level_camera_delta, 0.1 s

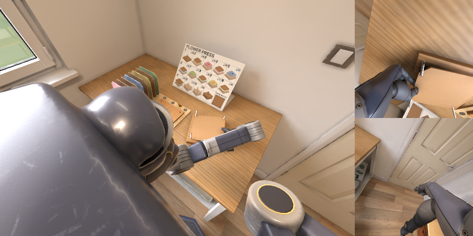R 465 453 -89, 0 100 0, 85 0 53, 96, tips 15 -12 123, 21 106 124, 4 106 125, -13 107 122, -28 104 102. L 246 649 456, -42 43 80, -51 -84 18, 0, tips 14 -40 124, 16 -54 125, 6 -45 63, -10 -43 56, -22 -42 51. Base. Head 58 50. Camera 1507, 0 77 64, 100 0 0

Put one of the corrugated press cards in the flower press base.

R500500500500500500500 L501502500500500500500t502489496i502513495r500501500l500500500 B500500500
